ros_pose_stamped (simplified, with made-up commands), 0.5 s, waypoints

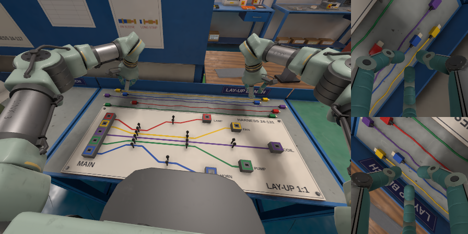R 662 -322 927, 11 -43 -90, -4 90 -44, 28, tips 0 -22 147, 19 11 146, -19 11 146. L 662 322 925, 18 41 -89, 22 87 44, 20, tips 0 20 146, 15 -8 145, -15 -9 145. Base. Camera 105 8 1339, 66 7 -75, 10 -99 0
right_pose: {position: {x: 0.6625, y: -0.3221, z: 0.9273}, orientation: {x: -0.030, y: 0.973, z: -0.223, w: 0.048}}
right_gripper: {position: 0.0279}
right_thumb: {thumb_x: 0.0000, thumb_y: -0.0221, thumb_z: 0.1468}
right_index: {index_x: 0.0191, index_y: 0.0107, index_z: 0.1464}
right_middle: {middle_x: -0.0191, middle_y: 0.0106, middle_z: 0.1464}
left_pose: {position: {x: 0.6623, y: 0.3224, z: 0.9249}, orientation: {x: 0.127, y: 0.965, z: 0.222, w: 0.062}}
left_gripper: {position: 0.0202}
left_thumb: {thumb_x: 0.0000, thumb_y: 0.0198, thumb_z: 0.1460}
left_index: {index_x: 0.0150, index_y: -0.0084, index_z: 0.1449}
left_middle: {middle_x: -0.0150, middle_y: -0.0087, middle_z: 0.1449}
base: {forward: 0.0000, left: 0.0000, turn_left: 0.000}

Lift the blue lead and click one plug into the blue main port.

right_pose: {position: {x: 0.6839, y: -0.3424, z: 0.9108}, orientation: {x: -0.037, y: 0.964, z: -0.254, w: 0.073}}
right_gripper: {position: 0.0288}
right_thumb: {thumb_x: 0.0000, thumb_y: -0.0223, thumb_z: 0.1469}
right_index: {index_x: 0.0197, index_y: 0.0109, index_z: 0.1466}
right_middle: {middle_x: -0.0197, middle_y: 0.0109, middle_z: 0.1466}
left_pose: {position: {x: 0.6768, y: 0.3210, z: 0.9108}, orientation: {x: 0.033, y: 0.964, z: 0.256, w: 0.070}}
left_gripper: {position: 0.0282}
left_thumb: {thumb_x: 0.0000, thumb_y: 0.0218, thumb_z: 0.1469}
left_index: {index_x: 0.0188, index_y: -0.0109, index_z: 0.1463}
left_middle: {middle_x: -0.0188, middle_y: -0.0113, middle_z: 0.1463}
base: {forward: 0.0000, left: -0.0001, turn_left: 0.000}
